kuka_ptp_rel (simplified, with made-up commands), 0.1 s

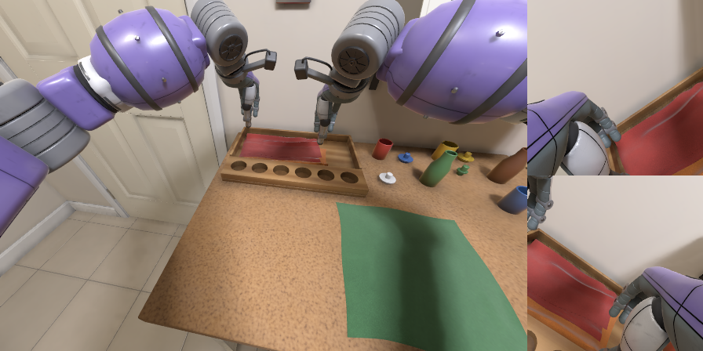R joints 135 30 -85 92 -116 82 -116, 639 -69 132, 0 0 -100, 100 -2 0, 41, tips 15 19 124, 21 75 125, 4 75 126, -12 76 122. L joints 127 32 -73 85 58 -81 49, 680 112 143, 5 0 -100, -100 3 -5, 42, tips 15 -19 124, 21 -75 125, 4 -75 125, -13 -76 122. Torso joints 253. Base. Head 8 42. Camera 214 12 361, 74 10 -67, 14 -99 0

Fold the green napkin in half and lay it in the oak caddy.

R: PTP_REL {A1 -0.02, A2 0.12, A3 -0.01, A4 0.30, A5 -0.04, A6 0.06, A7 0.18}
R: GRIP(41.1)
L: PTP_REL {A1 -0.02, A2 0.11, A3 0.02, A4 0.31, A5 -0.01, A6 -0.11, A7 0.16}
L: GRIP(41.9)
